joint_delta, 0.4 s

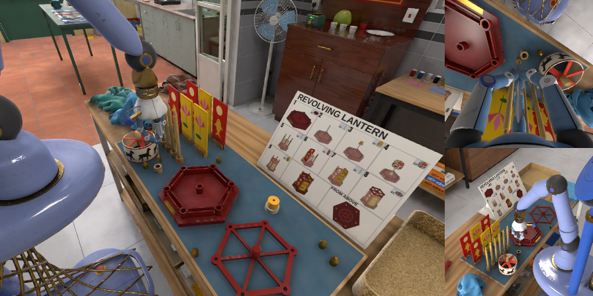R joints 0 14 -1 132 1 34 -90, 390 -7 960, 1 0 -100, 3 100 0, 0, tips 0 -9 146, 7 4 146, -7 4 146. Torso joints 578. Base. Camera 187 -594 1396, 49 61 -62, 80 -60 4

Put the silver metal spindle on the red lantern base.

R601545475418511545376499t500511494i486492491m514491491 B500500500
